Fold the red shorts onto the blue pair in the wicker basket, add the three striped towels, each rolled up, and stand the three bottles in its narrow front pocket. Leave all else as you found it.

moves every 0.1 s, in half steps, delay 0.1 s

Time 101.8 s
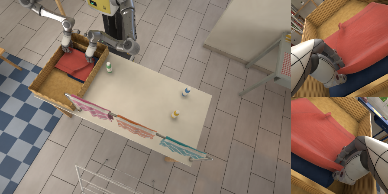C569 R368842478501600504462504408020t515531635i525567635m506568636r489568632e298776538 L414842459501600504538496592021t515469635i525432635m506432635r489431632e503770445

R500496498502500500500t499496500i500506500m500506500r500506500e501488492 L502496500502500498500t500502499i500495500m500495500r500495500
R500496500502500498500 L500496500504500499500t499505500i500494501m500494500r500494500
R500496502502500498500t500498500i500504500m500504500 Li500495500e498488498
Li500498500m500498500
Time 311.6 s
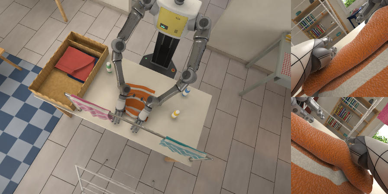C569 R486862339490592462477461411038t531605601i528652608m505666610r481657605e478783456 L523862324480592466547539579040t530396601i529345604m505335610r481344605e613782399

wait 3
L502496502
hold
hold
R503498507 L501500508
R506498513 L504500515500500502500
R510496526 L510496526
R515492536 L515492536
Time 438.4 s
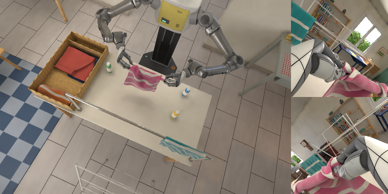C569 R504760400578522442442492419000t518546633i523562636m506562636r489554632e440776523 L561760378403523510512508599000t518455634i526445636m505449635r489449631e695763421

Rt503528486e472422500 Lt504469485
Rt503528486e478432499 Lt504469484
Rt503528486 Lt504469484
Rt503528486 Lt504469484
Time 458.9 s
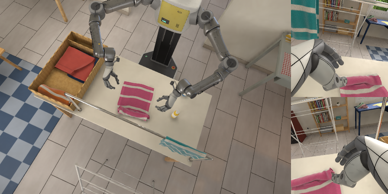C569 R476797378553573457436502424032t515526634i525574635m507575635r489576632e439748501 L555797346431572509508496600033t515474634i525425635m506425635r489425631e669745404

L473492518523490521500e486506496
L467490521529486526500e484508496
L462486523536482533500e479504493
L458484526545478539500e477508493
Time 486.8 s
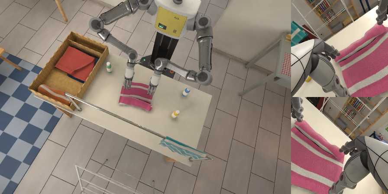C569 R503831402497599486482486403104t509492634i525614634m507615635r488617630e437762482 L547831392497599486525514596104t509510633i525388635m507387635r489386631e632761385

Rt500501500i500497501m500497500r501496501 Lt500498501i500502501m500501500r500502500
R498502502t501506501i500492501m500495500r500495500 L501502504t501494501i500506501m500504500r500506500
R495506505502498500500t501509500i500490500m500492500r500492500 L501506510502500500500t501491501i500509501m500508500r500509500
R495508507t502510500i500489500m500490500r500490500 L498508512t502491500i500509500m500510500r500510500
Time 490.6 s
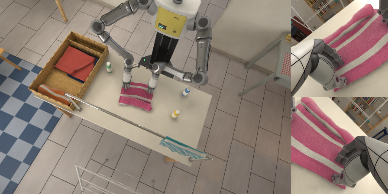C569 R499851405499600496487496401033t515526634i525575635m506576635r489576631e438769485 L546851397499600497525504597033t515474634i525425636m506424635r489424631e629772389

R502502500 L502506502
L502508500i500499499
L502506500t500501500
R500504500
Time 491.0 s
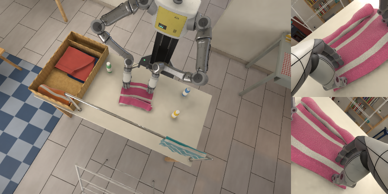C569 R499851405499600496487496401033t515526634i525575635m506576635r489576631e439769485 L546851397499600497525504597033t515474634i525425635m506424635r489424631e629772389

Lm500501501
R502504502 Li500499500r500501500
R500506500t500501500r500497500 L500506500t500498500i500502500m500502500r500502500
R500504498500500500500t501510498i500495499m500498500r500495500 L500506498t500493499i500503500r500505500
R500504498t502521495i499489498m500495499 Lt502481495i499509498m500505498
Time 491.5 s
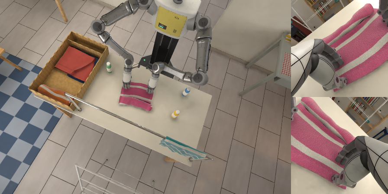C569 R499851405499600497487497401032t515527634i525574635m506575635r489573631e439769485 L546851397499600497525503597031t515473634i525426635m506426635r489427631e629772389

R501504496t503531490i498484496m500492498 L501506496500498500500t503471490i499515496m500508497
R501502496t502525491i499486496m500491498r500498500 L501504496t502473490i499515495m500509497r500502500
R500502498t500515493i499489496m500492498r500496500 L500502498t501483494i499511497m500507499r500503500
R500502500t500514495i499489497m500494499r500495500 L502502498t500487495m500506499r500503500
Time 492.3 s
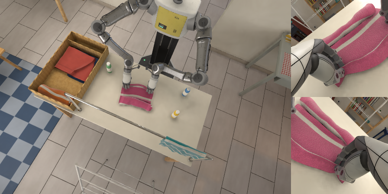C569 R499852403499600496487496401001t518548630i524564634m507565634r489565631e439770484 L545852396499600496525504597001t519452629i524435634m507434634r489436631e629773389

R501504496t501517492i498485495m500493498r500498500 L501506496t501484493i499514496
R501504496t501517492r500498500 L501508496t501483492i498514495r500502500
R499506496t501518492 L501508494t501482492i498514495m500508497
R499506496t501519491i499484494m499493497r500498500 Lt501481492i498514495r500502500
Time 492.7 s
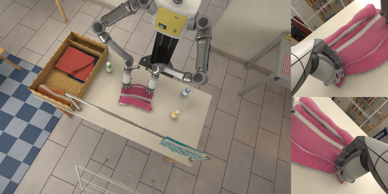C569 R499852402499600496487496401001t518547630i523564634m507565634r489562631e439770483 L545851395499600496525504597000t518453630i524437634m506436634r489438631e629773389

R499504496t501519491m499492497 L503508494t501481492
Rt501519491 Lt501481491i499515494m500508497
Rt501519491 Lt501481491m500509497
R502506500t501520491 L502506498t501480491
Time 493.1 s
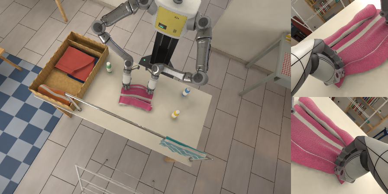C569 R498851401499600496487496401001t518547630i524564635m506564634r489561631e440769483 L545851394499600496525504597000t518453630i525437634m506436635r489439631e629772389

Rt501520491 Lt501480491r500501500
Rt501520491 Lt501480491i498516494
Rt501520491 Lt502480491
Rt501520491 Lt502480491
Rt501520491r500499500 Lt502479490m500510496r500501500
Rt501520491i498483494 Lt502479490
R500500498502500500500t501520491 L503502496t502479490
R499490496504500501500t501520491m500491497 L501492494502500498500t502479490
R495480491504500499500t502521490i498482493r500499500 L498480488504502499500t502479490i498517493
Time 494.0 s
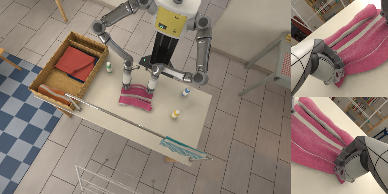C569 R498851401499600497487497401001t518547631i524564635m506565634r489560631e439768482 L545851394499600497525503597000t518452631i525437635m507436635r489441631e629772389

R494468487504500499500t502521490 L496468483504502499500t502479490
R496460485506500499500t502522490m500490496 L495462481504500499500t502479490
R496462483508502499500t502522490r500499500 L495464481507500497500t502479490e500462488
R495466479508502499500t502522490 L493464475507500497500t502478490e498460488
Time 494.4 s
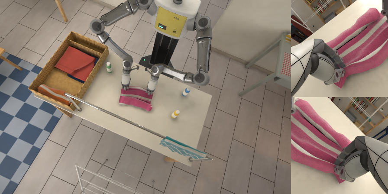C569 R497844398500600501487501401001t518547631i524564635m506565635r489559631e439761479 L544845390500600501525499597000t518453631i526437635m507435635r489441631e630765386

R495468475506502499500t502522489i499481492 L494466471506500499500t502478490e501464490
R495470475506502499500t502522489m500489496 L494468471508500499500t502478490r500501500
R498472473506502499500t502522489 L494470471506500499500t502478489m499512495
R498476471508500501500t502522489r500499500 L497474467506500499500t502478489
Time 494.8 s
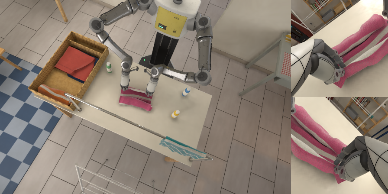C569 R495838393502600506485507401001t518547631i526563635m507565636r489558631e440755474 L542838384502600507525493596000t518452631i526437635m507435636r489442631e630758384

R496480471508500501500t502523489e515468466 L495478465508500499500t502478489
R496482469508502499500t502523489i496482493 L493482465508500497500t502478489
R495482467508502499500t502523489 L491482462508500497500t502478489
R493484467508502499500t502523489 L492484460508500499500t502478489
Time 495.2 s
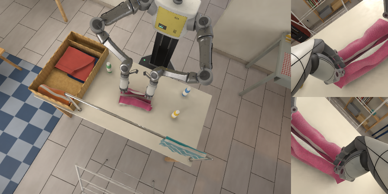C569 R494834386502599513484513402001t518547632i526563635m507565636r489557631e443748468 L540834376504599513525487596000t518452631i526437635m506436636r489442631e630753383

R495486467510500499500t502524488i496481492m499488494 L494486461508500499500t502478489e490478497
R495488467510500499500t502524488r500499500 L494490461508500497500t502478489
R495494467508502499500t502524488 L492494460508500497500t502478489
R495496467508502499500t502524488m499489495 L492498460508500499500t502478489i496517493
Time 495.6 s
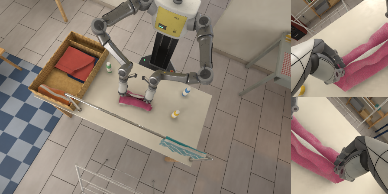C569 R493832378503598521484521404000t518547632i523563635m507564636r489557631e448745461 L538831367506598520525479595000t518452631i526437635m506436636r489442631e628749383

R495498467508502499500t502524488 L492500460508500499500t502478489
R493498465508502499500t502524488 L494502461508500497500t502478489
R495502467508502499500t502524488 L494504461508500497500t502478489
R496502471506502499500t502524488e533502466 L493506467506500499500t502478489i498518493
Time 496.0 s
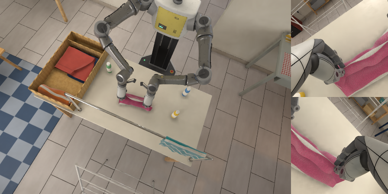C569 R491832371505596528483528406000t518547632i523563635m507564635r489556631e454744454 L536832358508596527524472593000t518452631i524437635m506437635r489442631e624749383

R495502477504502499500t502524488e528498474 L495504477504498501500t502477489
R497500490502500500500t502524488e519504482 L498502488t502477489
R500498500t502524488 L500500498500500500500t502477489m500510496r500501500
Rt502524488 Lt502477489
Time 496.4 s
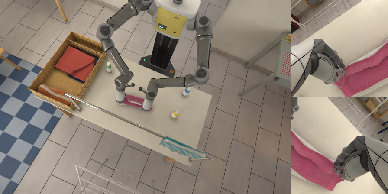C569 R490833366506595531483532407000t518546632i523563635m507564635r489556631e457744451 L535833353508595531524468592000t518453632i524437635m506437635r489442631e621749383

Rt502524488 Lt502477489
Rt502524488 Lt502476488
Rt502524488 L502498500t502476488
R500500498502500500500t502524488 L499500496t502476488
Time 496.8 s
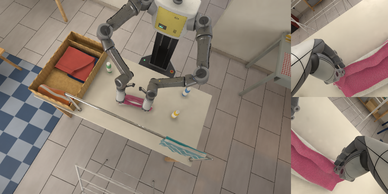C569 R490833366506595531483531407000t518546632i523563635m507564635r489556631e457744451 L535833353508595530524469592000t518453632i524437635m506438636r489443631e622749383

R499500492504502501500t502524488 L497502490502500498500t502476488
R498502486506502499500t502524488 L497506481506500499500t502476488
R497506481506502499500t502524488 L496510473506500499500t502476488
R497508479506502499500t502524488 L495514475507500497500t502476488
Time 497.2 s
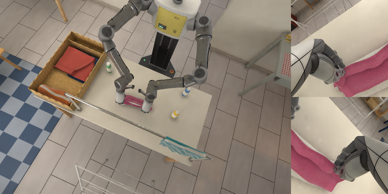C569 R490834363507594535482535408000t518546632i523562635m507564635r489556631e461745448 L534835349509594534524465591000t518453632i524437635m506438636r489443631e618751384

R497508481508502499500t502525488 L497514479507500497500t502476488
R496510483508500499500t502525488 L496514483506500499500t502476488
R498510486506500499500t502525488 L498516486506500499500t502476488
R498514488506502501500t502525488 L499520490506500499500t502476488
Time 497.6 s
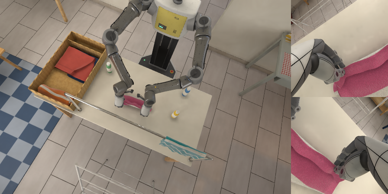C569 R489837359508591540482541411000t518546632i523562635m507564635r489556631e468748443 L533839345511591540523459588000t518453632i524437635m506438636r489443631e612754385

R498516488506502501500t502525488 L499522492504500499500t502476488
R500520488506502499500t502525488 L501524496504500499500t502476488
R499522492504502499500t502525488 L501526496504500499500t502476488
R501518496504502501500t502525488 L500522498504500499500t502476488
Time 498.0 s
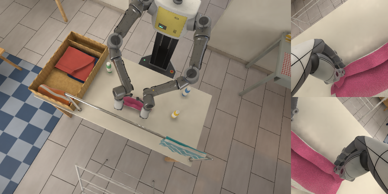C569 R488841356510589545481546413000t518546632i523563635m507564635r489556631e476754440 L533845343512589544523455586000t518453632i524437635m506438635r489443631e607758388

R500512498t502525488 L500514502t502476488e471510508
R500506500t502525487 L502508502t502476488
R501500504500500500500t502525487 L502500502t502476488
Rt502525488 Lt502476488
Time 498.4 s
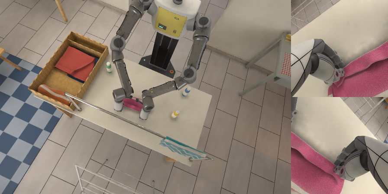C569 R488844355510588546481547414000t518546632i523563635m507564635r489556631e479756438 L533847343512589545523454586000t518453632i524437635m506438635r489443631e605759388

Rt502525488 Lt502476488
Rt502525488 Lt502476488
Rt502525487 Lt502476488
Rt502525487 Lt502476488
R501496506t502525488 L503496505t502476488
Rt502525488 Lt502476488
Rt502525488 L502496502t502476488
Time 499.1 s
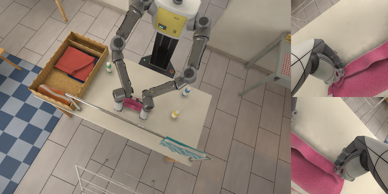C569 R488843356510588546480547414000t518546632i523563635m507564635r489556631e479756438 L533847343512589545522454586000t518453632i524437635m506438635r489443631e605759388

Rt502525488 Lt502476488
Rt502525487 Lt502476488
Rt502525487m499489495 Lt502476488
R500494502496500501500t502521490i499483493m499490496r500501500 L502496500498498502500t502480491i498516494m500509496
R499492496490500503500t500509497i500490497m500494498r500503500 L501494494492498503500t500491497i499510497m500505498r500498500
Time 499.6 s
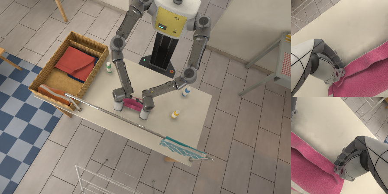C569 R488843355510588546480547414000t518547632i523563635m506564635r489556631e478755439 L533847343512589544522454586000t518453632i524437635m506438635r489443631e605759388

R499492494485498504500t498494501i501500499m500501499r500508500e489492505 L499492492488500502500t498507501i501500499m500498499r500492500
R501494496483500504500t498490502i501502500m500501500r500506500 L499492496485500504500t498510502i501498500m500498500r500494500
R499494496483500504500t498489502i501503500m500502500r500506500 L499494496485500504500t498512502m500497500r500494500
R499494496484500502500t498491501i501504500 L501496496485500504500t498509502i500497501
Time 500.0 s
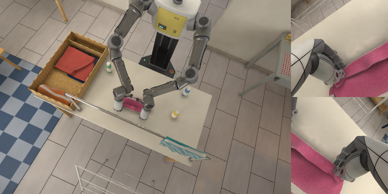C569 R487843353507593536480537409008t517540634i524564635m506564635r489563631e472753441 L532846340509593536523463590008t517460633i525436635m506436635r489437631e608758387

R501494496484500502500i500503500m500503500r500504500 L501494494483500506500i500496500m500496500r500495500
R498494498483500504500i500503500r500503500 L499494496483500506500t500502500
R502490500488500502500m500503500r500503500 L498490498489500505500t500501500i500497500
R502486502494502499500t499496500i500505500m500506500r500506500 L500484498t499504499i500495500m500495500r500495500
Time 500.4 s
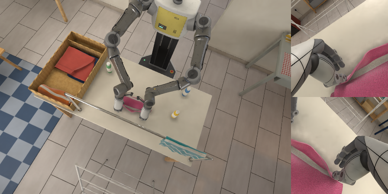C569 R487842351505597524479525405018t516533634i525568635m506567635r489568631e468752444 L532845338506597525524475594018t516467635i525432635m506432635r489432631e612757386

R504480503496502499500t499492500i500508500m500508500r500508500 L498476500498500502500t499508500i500492500m500492500r500492500
R504472503496502499500t499495500i500506500m500505500r500505500 L498468502495500503500t499505500i500495500m500495500r500495500
R503468505496502497500t500499500i500501500m500501500r500501500 L497464504495498503500t500501500i500499500m501500500r499500500
R505470507496502497500t500498500i500502500m500502500r500502500 L499466506497498504500t500502500i500499500m500499500r500499500e505480497
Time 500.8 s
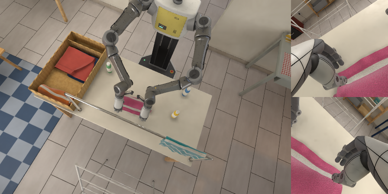C569 R487837351506598521478522405031t515527634i525575635m506574635r489575631e465749446 L531840337504598522524478595031t515473634i525425635m506425635r489425631e615754385

R507472511497502495500t499494500i500505500m500506500r500506500 L500468514501500504500t499505500i500495500m500495500r500495500
R508474517t499491500i500509500m500509500r500509500e489480507 L501468522501500504500t499509500i500491500m500491500r500490500
R511476524499500496500t498489500i500510500m500510500r500510500e487480506 L504472529501498504500t498511500i500489500m500489500r500489500
R512478528499502494500t499495500i500506500e482492512 L505476533501498504500t499506500i500494500m500493500r500493500
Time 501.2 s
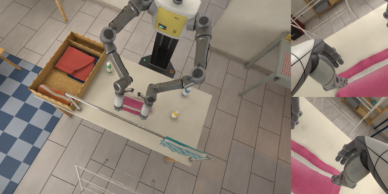C569 R489831353508598519477520405044t514521634i525581635m506581635r489582631e460744448 L531833341501598521524479595043t514479634i525419635m507419635r489418631e619750384

R512484528501502494500t500500499i500499500m500499500r500499500e484498514 L505480533503500505500t500499500i500501500m500501500r500501500
R510490528503500496500t500499500i500501500m500501500r500501500e491496507 L506484531t500500499i500501500m500501500r500501500
R510490528503500496500t499495500i500505500m500504500r500504500 L506488531504500503500t499504500i500496500m500496500r500496500
R512492530503500496500t499491500i500509500m500509500r500509500 L505490533504498503500t499509500i500491500m500491500r500491500
